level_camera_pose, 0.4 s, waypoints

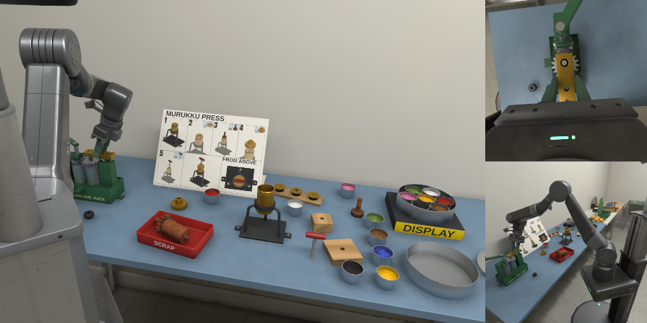R -478 536 1152, -42 90 9, 21 0 98, 32. Base. Camera 1533, 1 43 90, 100 -3 0
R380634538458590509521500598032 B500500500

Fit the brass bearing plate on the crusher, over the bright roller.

R380638538458590509522500598022
